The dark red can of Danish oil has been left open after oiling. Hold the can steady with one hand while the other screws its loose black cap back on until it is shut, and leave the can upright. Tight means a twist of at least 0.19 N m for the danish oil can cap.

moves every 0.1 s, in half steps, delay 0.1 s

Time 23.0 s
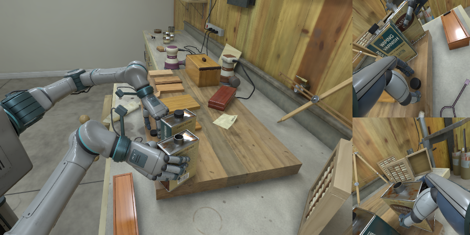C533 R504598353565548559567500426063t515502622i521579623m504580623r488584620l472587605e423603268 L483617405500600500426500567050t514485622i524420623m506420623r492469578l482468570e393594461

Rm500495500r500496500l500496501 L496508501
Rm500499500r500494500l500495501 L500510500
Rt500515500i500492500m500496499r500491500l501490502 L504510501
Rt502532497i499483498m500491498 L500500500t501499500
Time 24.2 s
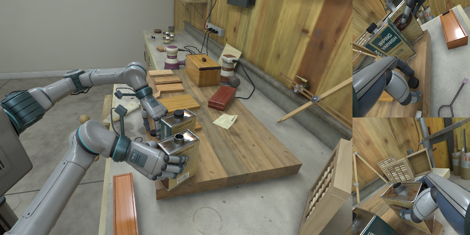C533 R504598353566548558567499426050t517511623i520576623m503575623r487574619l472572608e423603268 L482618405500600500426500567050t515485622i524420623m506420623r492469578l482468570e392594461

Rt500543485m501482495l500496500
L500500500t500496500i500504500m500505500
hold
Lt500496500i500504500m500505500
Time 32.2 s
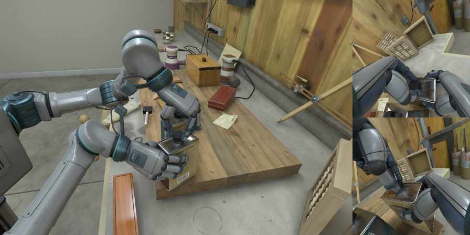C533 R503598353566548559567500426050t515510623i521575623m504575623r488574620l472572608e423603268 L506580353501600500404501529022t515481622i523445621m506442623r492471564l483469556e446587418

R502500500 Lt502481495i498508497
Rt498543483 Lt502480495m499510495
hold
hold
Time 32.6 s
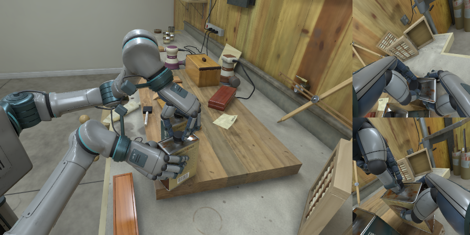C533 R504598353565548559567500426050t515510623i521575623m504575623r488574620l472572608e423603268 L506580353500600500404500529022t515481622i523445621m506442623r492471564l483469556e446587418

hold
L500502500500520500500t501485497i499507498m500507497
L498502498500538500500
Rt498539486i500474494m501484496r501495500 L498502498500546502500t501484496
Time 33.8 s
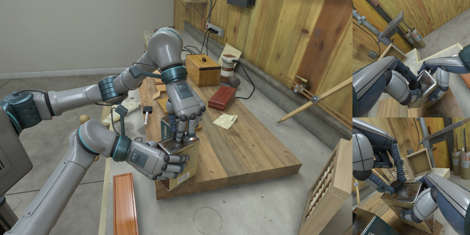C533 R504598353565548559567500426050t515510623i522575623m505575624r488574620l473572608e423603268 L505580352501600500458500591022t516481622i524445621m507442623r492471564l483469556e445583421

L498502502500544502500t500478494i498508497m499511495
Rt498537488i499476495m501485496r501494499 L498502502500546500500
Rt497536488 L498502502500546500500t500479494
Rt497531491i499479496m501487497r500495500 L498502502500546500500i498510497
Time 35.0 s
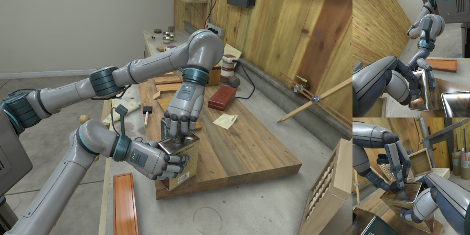C533 R504598353565548558567500426050t515510623i521575623m504575624r488574621l472572608e423603269 L503580353500600499548500588024t515481622i525444622m506440624r493471564l483469556e448568403

Rt499543483i499473493m501484495r501491498l500495500 L507502507502506500500t500505500i500496501m500495500r500500499
L509502508502506500500t500509500i500482501m500482499r500500504l499499504
Rr501492499 L509502508502502500500t500503500i498479500m500482498r499498510l500500505
Rt498540486i499475494m500485496l501496500 L506504503502478500500t500497500i498480498m500487498l500500507
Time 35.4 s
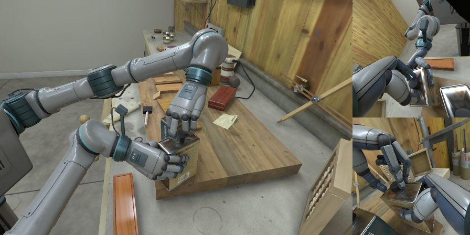C533 R504598353565548558567500426050t515510623i521575623m505575624r488574620l472572608e423603269 L504580354500600500551500586043t515488622i525431624m506427623r492472566l482468558e447566400

Rt497531490i499479496m500487497r500494499 L502502500500454498500t500493500i499495499m500499500r499498508l500500509
Rr500493499 L500500500498440498500i500503500m500503501r500499505l499499509
Rl500496500 L500498500498428498500m500504501r500499503l500500502
Rt498537488i500476495m501485496r501492498 L500498498498416500500l500499502
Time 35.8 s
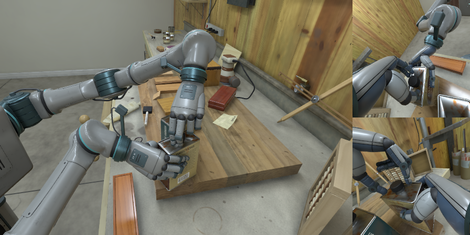C533 R504598353565548558567500426050t515510623i521575623m504575624r488574621l473572608e423603268 L505581355500600501518499598044t515482622i524422623m506422623r491469577l482468568e447573410

Rt499541485i500473494m501484495r501491498 L500498498498410500500l500500502
Rt499543484i499472493m500483495 L498498500498408498500
Rt498537487i499476495m500485496r500493499 L498498500498408498500l500500502e483526538
Rt497535488i499477495m500486496 L500500500498408500500
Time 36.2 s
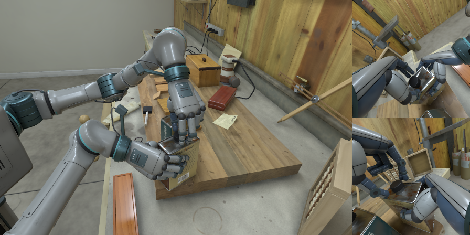C533 R504598353565548558567500426050t515510623i521575623m504575624r488574620l472572608e423603268 L505580355500600501452499588042t515481622i523424623m506424623r491469578l482468570e444581423

Rt498539486i500474494m501484495r500492499 L500500498498412500500
Rt499543483i499472493m501483495r501491498l501495500 L500500498500418498500
L500500500500424498500e514512476
L498498498500432500500e529538446
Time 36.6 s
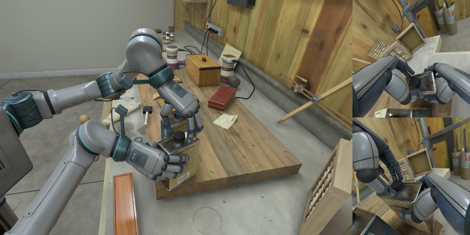C533 R504598353565548558567499426050t515511623i521575623m504575624r488574620l472572608e423603268 L505580355501600500406501535042t515481622i523424623m506424623r491468578l482468570e443583424

L499502496500434500500
Rt498539486i500475494m500485495r500493499l501496500 L501502496500450500500
Rt498541485i500473494m500484496 L500498498500476500500
Rt497533490i500478496m501487497
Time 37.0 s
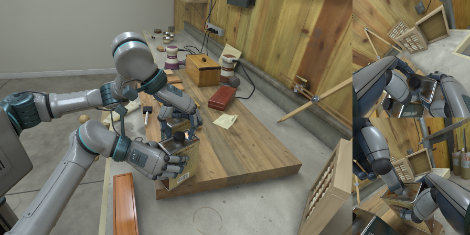C533 R504598353565548559567500426050t515510623i521575623m504575624r487574620l472572608e423603268 L505580354501600499400501500042t515481622i523424623m506424623r491468578l482468570e447587416

Rt497531490i500479496
Rt497534489i500477495m501486496 Li500501500m500502500
Rt498539486i499474494m500484495r501492498 L498502498502504500500t500496500i500504500m500506500
Rt497531490i499479496m500487496r501493499 L498502498502506500500i500504500
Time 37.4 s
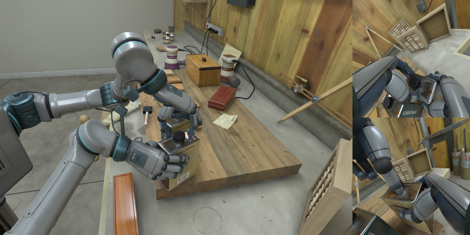C533 R504598353565548559567500426050t515510623i521575623m504575624r487574620l473572608e423603268 L505580354501600500400501501039t515480622i523425623m506426623r491468578l482468570e447587415

L498500500500506502500t500496500i500504500m500506500
Rt497535488i500477495m501486496 L500500500500506502500t500496500i500504500m500506500
Rt498539486i500474494m501484495r501492499 L500500500500506500500i500504500m500506500
Rt499543483i500472493m501483495r501491498 L500500500500506500500t500496500i500504500m500501499
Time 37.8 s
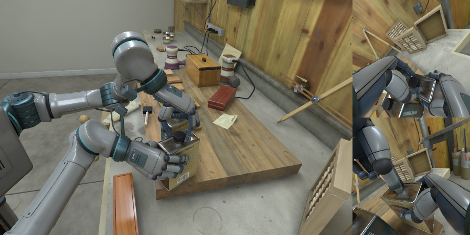C533 R504598353565548558567500426050t515510623i521575623m504575624r488574620l472572608e423603268 L504580354500600500400500506029t516476622i523430623m506433624r491468578l482468570e447587416

Rt498539486i499475494m501485496r501492498 L500502500500506500500t499496500i500504500
Rt497535488i499477495m501486496 L500502500500508500500t499496500i500504500
R500500500t497531490i499480496m500487496r500494499l500496500 L500500500500532500500t499500500i500502500
L500500500500570502500t501493498i500504499m500505499r500501498l501500499
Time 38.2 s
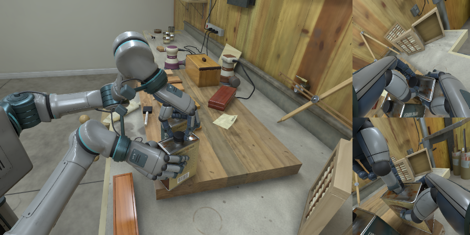C533 R504598353565548559567500426050t515510623i521575623m504575624r488574620l473572608e423603268 L504580354500600500402500518026t515474622i524433623m506432623r491468578l482468570e447590416

L500504500500594502500t502484495i499508498m500509497r500501496l501500497e493522515
Rt497535488i500477495m501486496r501493499l501496500 L502504500500604502500t502479492i499510497m500511496l502501496e489492527
Rt498539486i500474494m501484496e500498500 L500502500500604502500t501480493r500501496l502501496e489464527
Rt497531491i500479496m501487497e500500500 L500500502498604502500t501480493m500510497r500501496l502501496e493448515
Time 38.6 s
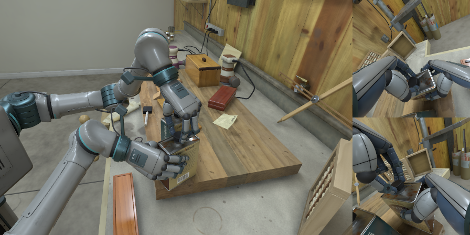C533 R504598353566548558567500426050t516511623i521575623m504575624r488574620l472572608e423603268 L504581354500600501433499574022t516472621i524435622m506434622r492469575l483469566e446591419

Rt496533489i499478495m500486496r500493499 L502500502498600502500r500501496l501501496e499442494
Rt497537487i499476495m500485496 L502500502498596502500r500501496l501501496
Rt497531490i499479496m500487496 L502500500498592502500i498509498r500501496
L500500500500584500500t500480493r500501496l500500498e506430442
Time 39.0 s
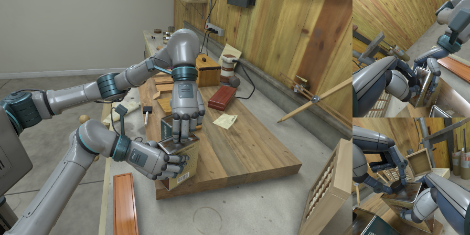C533 R504598353566548558567500425050t516511623i521576623m504575624r487574620l473572608e423603268 L504581354500600500510500600022t517472621i524434622m506434623r492471570l484470561e447576414

L500500502502574500500t500482494i498509499
L499498504500552500500t500492498i500504500m500504499r500500499e500446441
Rt496534488i499477495m501486496 L502498500500526500500t500501500i501500500m500500499r500499502l500500501
Rt497538487i499475495m501485496r501492498 L502498502502510500500t500503500i500498499m500498500
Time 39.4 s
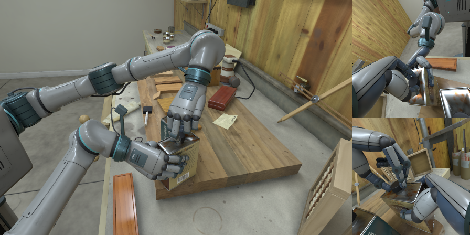C533 R504598353565548558567500426050t516510623i521576623m504575623r487574620l472572608e423603268 L504581354500600499546500589023t517472622i524434623m506433623r492471569l483470559e447566404

Rt498542484i499472493m501483495 L500500502502506500500t500505500i500496500m500496500r500500501
Rt498543483 L500500500500506498500t499508500i500492500m500492500r500500503l500500503
L500500500500506500500i499491500m500492500r500499503l500499505
Rr500493499 L500502500500486500500t499504500i499495500m500495500r499498505l500499507
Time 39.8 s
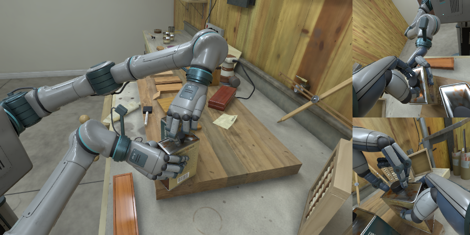C533 R504598353565548558567499426050t515511623i520575623m504575623r488574620l472572608e423603268 L505581355500600500551500586037t516479622i524427623m506426623r492471572l483470562e447564401

L498504498500458500500m500499500r500499503l500499503
Rt497539486i500474494m501484496 L500502500500442500500i500501500r500499503l500499503
Rt496534489i500477496m500486497r501494499 L500498500498430500500t499500500l500499503
Rm500486496 L500498498498418498500r500500502l499498504
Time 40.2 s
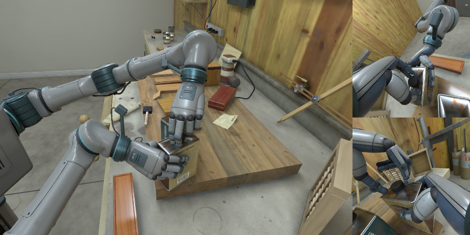C533 R504598353565548558567500426050t515511623i521575623m504575624r487574620l472572608e423603268 L505581355500600501521499598042t516481622i523424623m506423623r492469577l483469567e446569411

Rt498539486i500474494m500484495r501493499 L500498500498412498500l500499502
Rt499543484i500472493m501483495 L500500500498406498500l500499502
L500500500498406500500
Rr500492499 L498498498498408500500
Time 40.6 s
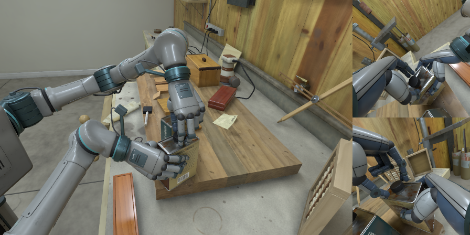C533 R504598353565548558567499426050t515510623i522575623m504575624r488574620l473572608e423603268 L504581355500600501448499585042t515481622i524424623m506423623r492469579l482468570e440576427

Rt498539486i499475494m500485495r500493499 L498498498498418498500l500500501
Rt497531490i499480496m500487496r500494499 L500500498498434498500e497500504
Rt497533489i499479495r501493499 L500500498500446498500e520530477
Rt498539486i499475494m501484496r501492498 L500500498502448500500e536562453
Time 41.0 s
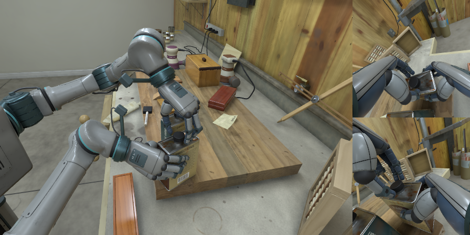C533 R504598353565548558567499426050t515510623i521575623m504575624r488574620l473572608e423603268 L504581355501600500414500552042t515481622i524424623m506423623r492469579l482468570e439575429

Rt499543483i499472493m501483495r501491498 L500502498500442500500e538566442
L500502498500436500500
Rt497536488i499477495m500485496r500494499 L498500498500442500500
Rt497531490i499480496m500487496 L498500498500468500500
